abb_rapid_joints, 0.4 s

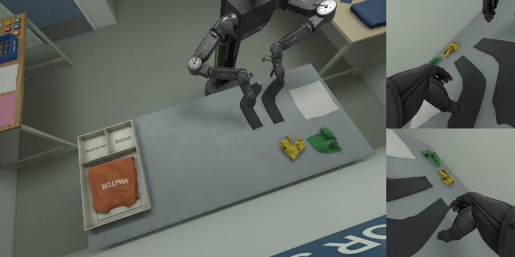R joints 47 70 -59 124 39 -63 57, 494 -267 134, 8 1 -100, 100 4 8, 59, tips 12 5 105, 18 76 106, 3 76 105, -10 78 102, -23 79 90. L joints 104 14 -121 121 42 -69 113, 450 -24 135, 10 -1 -100, -98 20 -10, 57, tips 13 -5 105, 18 -73 105, 3 -77 105, -11 -78 102, -24 -80 90. Torso joints 730. Base. Camera 843 -826 1187, -34 12 -93, 51 86 -7
T_ROB_R: MoveAbsJ [46.9,69.9,-58.6,124.3,39.4,-63.1,56.8], vmax, fine, tool0;
T_ROB_R: g_MoveTo 58.6;
T_ROB_R: Set_thumb [12.5,4.8,104.8];
T_ROB_R: Set_index [17.7,75.8,105.5];
T_ROB_R: Set_middle [3.2,76.3,105.2];
T_ROB_R: Set_ring [-10.1,77.6,102.1];
T_ROB_R: Set_little [-23.0,78.9,90.1];
T_ROB_L: MoveAbsJ [104.3,14.4,-121.0,121.1,42.0,-69.5,112.7], vmax, fine, tool0;
T_ROB_L: g_MoveTo 57.3;
T_ROB_L: Set_thumb [12.7,-5.1,104.5];
T_ROB_L: Set_index [17.5,-73.4,105.1];
T_ROB_L: Set_middle [3.5,-76.7,105.0];
T_ROB_L: Set_ring [-10.6,-77.8,102.1];
T_ROB_L: Set_little [-23.5,-80.1,89.7];
Set_torso [730.1];
Set_base [0.0,0.0,0.0];

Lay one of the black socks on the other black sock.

T_ROB_R: MoveAbsJ [49.9,59.2,-59.1,109.7,38.5,-65.0,53.4], vmax, fine, tool0;
T_ROB_R: g_MoveTo 41.8;
T_ROB_R: Set_thumb [13.1,17.1,103.3];
T_ROB_R: Set_index [17.7,66.1,105.5];
T_ROB_R: Set_middle [3.2,65.5,105.2];
T_ROB_R: Set_ring [-10.1,64.6,102.2];
T_ROB_R: Set_little [-23.1,65.3,91.8];
T_ROB_L: MoveAbsJ [102.9,15.4,-123.2,123.5,35.8,-60.0,104.7], vmax, fine, tool0;
T_ROB_L: g_MoveTo 34.2;
T_ROB_L: Set_thumb [12.6,-15.5,104.6];
T_ROB_L: Set_index [17.5,-61.3,105.2];
T_ROB_L: Set_middle [3.5,-61.9,105.0];
T_ROB_L: Set_ring [-10.6,-62.8,102.1];
T_ROB_L: Set_little [-23.5,-65.0,92.0];
Set_base [0.0,0.1,0.0];
